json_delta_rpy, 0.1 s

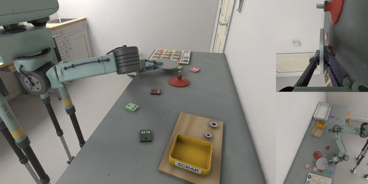R 492 552 55, 76 64 -9, -7 -6 -100, 10. Camera 891 -302 452, -47 71 -53, 85 53 -5

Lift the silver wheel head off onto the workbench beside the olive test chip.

{"arm": {"position": {"x": 0.0, "y": 0.0, "z": -4.0}, "grip": 0.00}}
